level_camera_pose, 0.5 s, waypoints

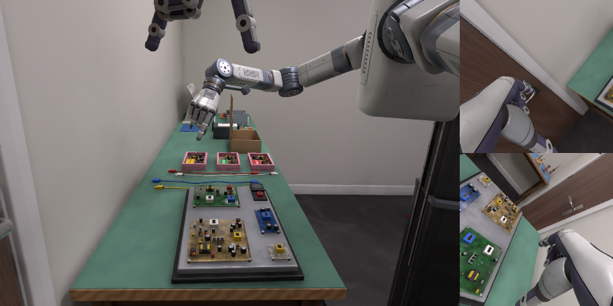R -81 215 873, -29 95 -9, -4 -10 -99, 72, tips 15 -12 123, 15 106 124, 6 44 74, -10 40 66, -21 39 60. L -35 -20 343, 0 100 0, 95 0 -31, 72, tips 15 12 123, 15 -106 124, 6 -43 74, -10 -40 66, -21 -39 60. Base. Camera 442, 1 30 95, 100 -3 0
R480554468471595491496490401072t500500500i500500500m500500500r500500500l500500500 L491495336500600500595500469072t500500500i500500500m500500500r500500500l500500500 B500500500

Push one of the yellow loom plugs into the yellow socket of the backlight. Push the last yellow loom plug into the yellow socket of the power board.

R508562490531595501503500400072
